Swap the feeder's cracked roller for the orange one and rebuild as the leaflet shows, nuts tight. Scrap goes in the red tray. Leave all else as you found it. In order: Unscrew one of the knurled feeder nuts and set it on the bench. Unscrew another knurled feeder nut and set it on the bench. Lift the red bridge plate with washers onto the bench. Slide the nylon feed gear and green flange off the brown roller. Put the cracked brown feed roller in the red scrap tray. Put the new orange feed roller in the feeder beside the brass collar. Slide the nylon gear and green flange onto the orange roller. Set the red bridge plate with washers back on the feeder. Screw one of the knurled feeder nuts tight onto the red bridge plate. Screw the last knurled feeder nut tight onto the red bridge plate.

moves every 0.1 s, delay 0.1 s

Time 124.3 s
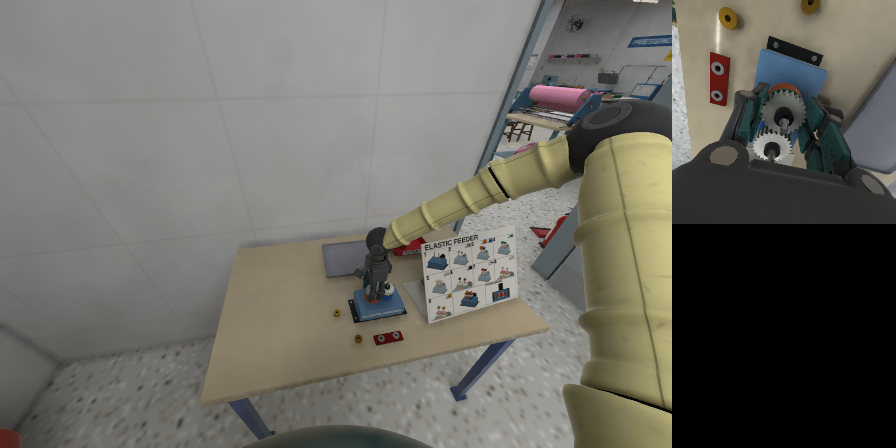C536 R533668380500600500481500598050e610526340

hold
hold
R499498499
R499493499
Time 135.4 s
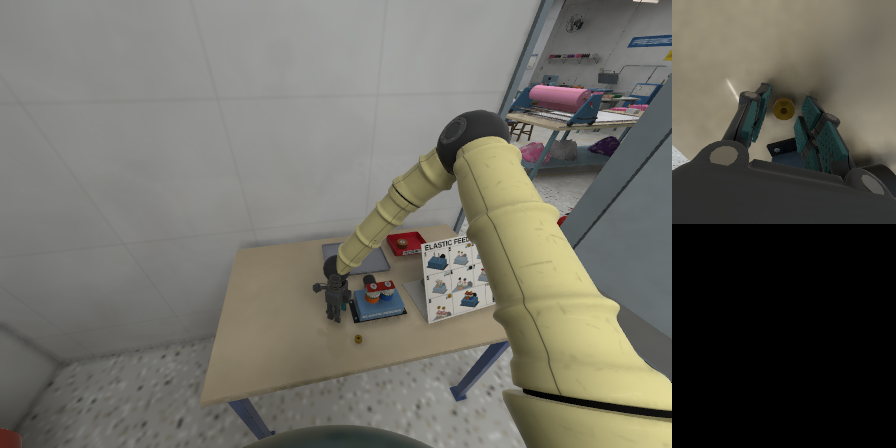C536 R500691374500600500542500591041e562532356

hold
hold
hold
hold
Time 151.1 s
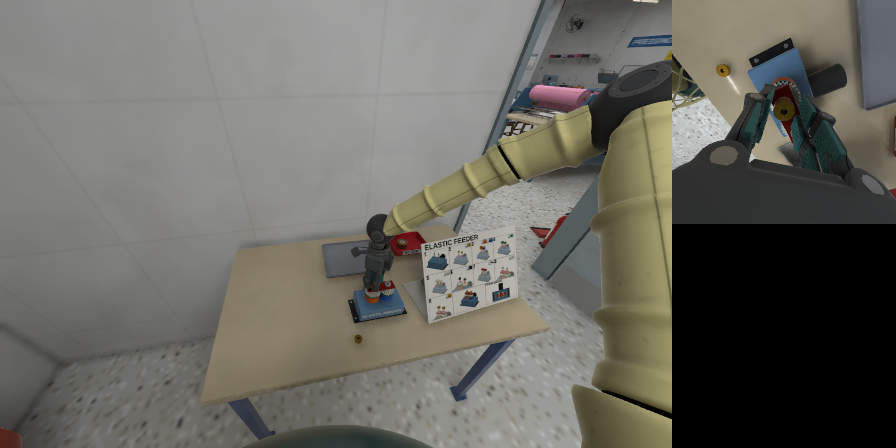C536 R533656380500600501531499595034e610518335

R499500499500447500500
R499500499500447500500
R500500499500448500500
R500500500500448500500
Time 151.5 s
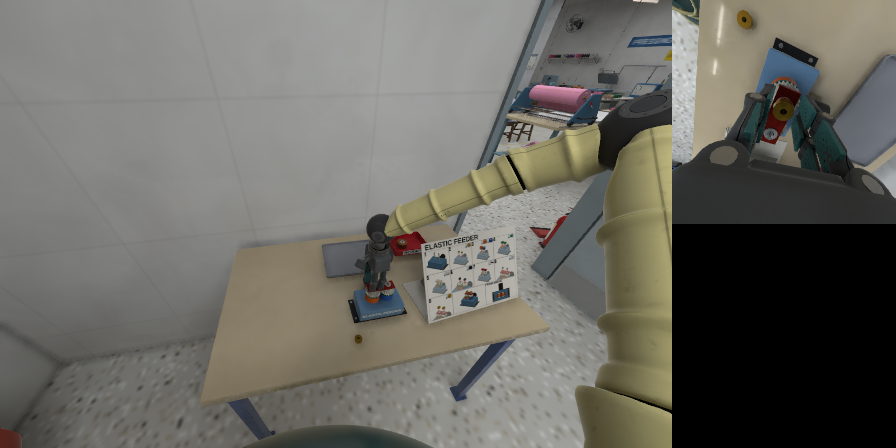C536 R533656380500600501453500588034e617525335

R499500500499449500500
R500500500499449500500
R499500500500450500500
R500500499500450500500
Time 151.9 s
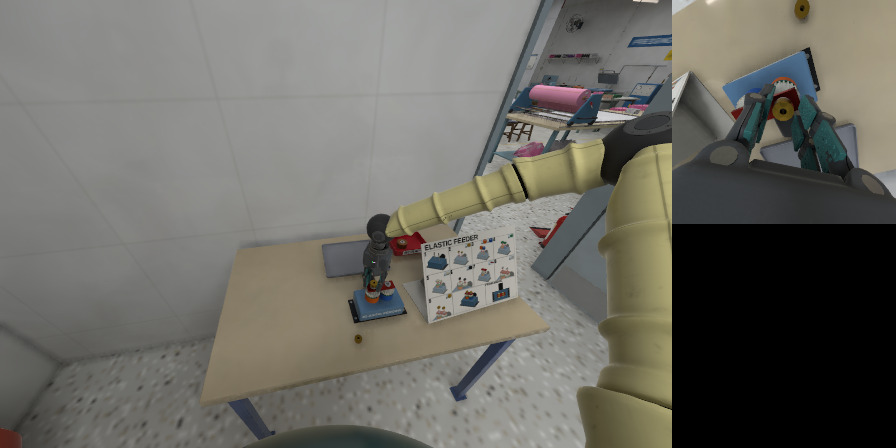C536 R533656380500600500404500529034e622531335

R500500500500450500500
R500500500500450500500
R499500500500460500500
R499500500500480500500
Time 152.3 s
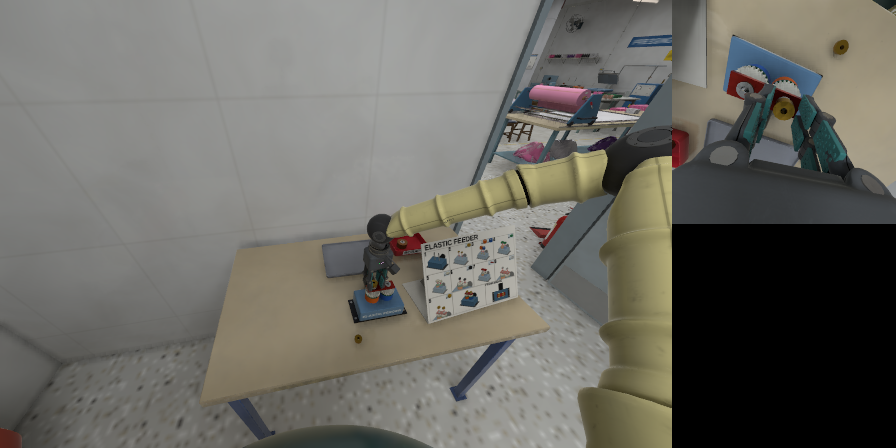C536 R533656380500600500410500456034e625535335

R499499500500495500478
hold
hold
R499500499500500500500
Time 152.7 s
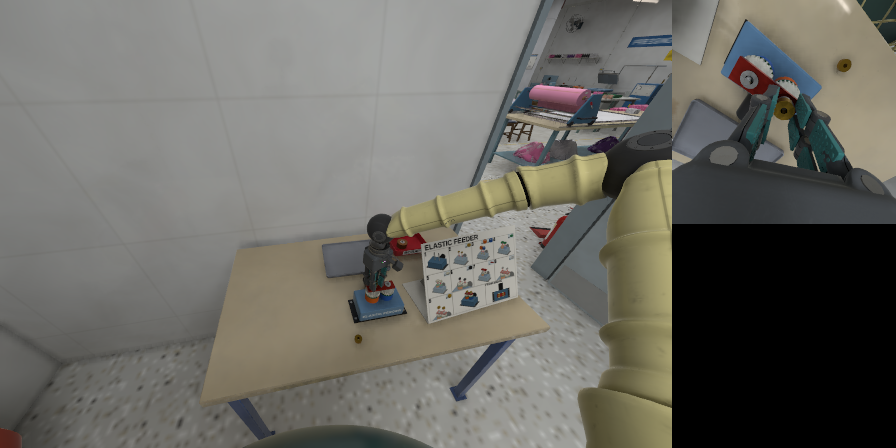C536 R533656380500600500415500447023e625535335

hold
hold
R499500500500521500500
R499500500500543500500
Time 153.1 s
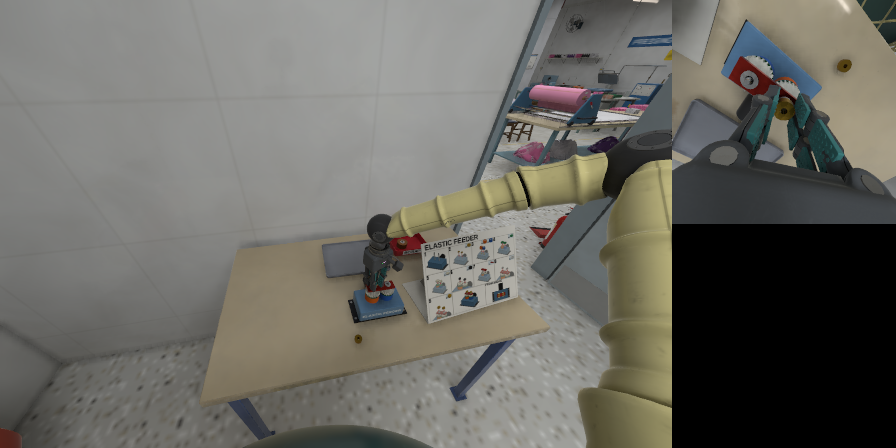C536 R533656380500600500409500458022e624534335

R499500500500550500500e491487500
R499500500500550500500
R499500500501550500500
R499500500501550500500
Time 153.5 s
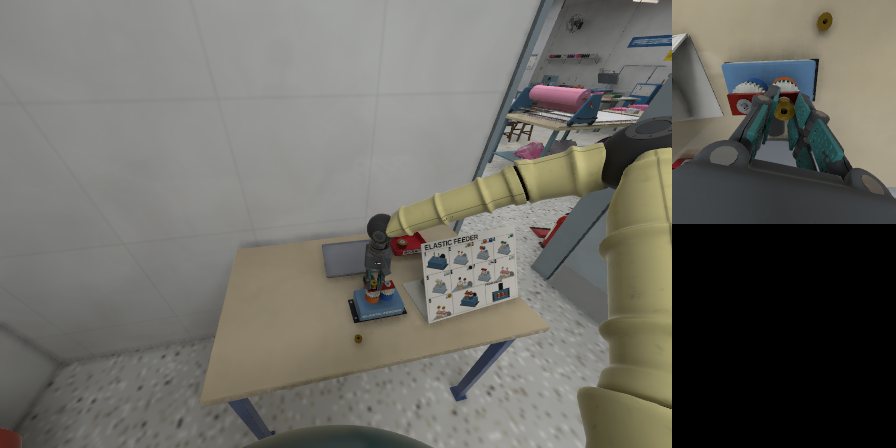C536 R533656380500600500406500533022e621529335

R499500500500550500500
R499500500500552500500
R499500500500553500500
R499500500500552500500e486484500
